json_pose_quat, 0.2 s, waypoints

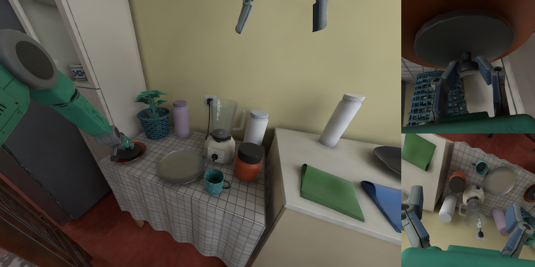R 473 -33 1286, 0 0 -100, 0 100 0, 116. L 616 577 788, 58 28 -77, -44 90 0, 28. Camera 131 26 1255, 83 21 -52, 25 -97 0
{"right": {"position": [0.473, -0.033, 1.286], "rotation": [0.001, 0.000, -1.000, 0.001], "gripper": 0.116}, "left": {"position": [0.616, 0.577, 0.788], "rotation": [0.332, -0.212, 0.916, 0.076], "gripper": 0.028}}

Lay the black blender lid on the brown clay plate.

{"right": {"rotation": [0.000, 0.000, -1.000, 0.001]}, "left": {"position": [0.616, 0.578, 0.789], "rotation": [0.332, -0.212, 0.916, 0.077], "gripper": 0.060}}
